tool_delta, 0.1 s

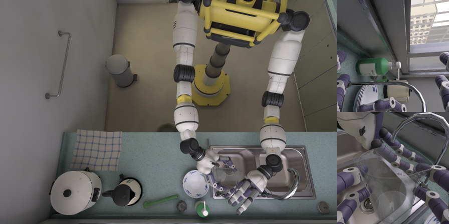R 351 1268 -48, 71 46 -53, -58 -5 -82, 104, tips 30 -66 235, 29 63 234, -29 61 234, -29 -64 234. L 366 1206 -185, -75 13 -65, -19 -98 1, 202, tips 29 117 235, 29 -117 235, -29 -117 234, -29 117 235. Camera 1389, -1 96 29, 100 1 0

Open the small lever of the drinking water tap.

R500500500500500500485t500522497i500462492m500463492r500536494 L486502486493496503500t500500500i500500500m500500500r500500500
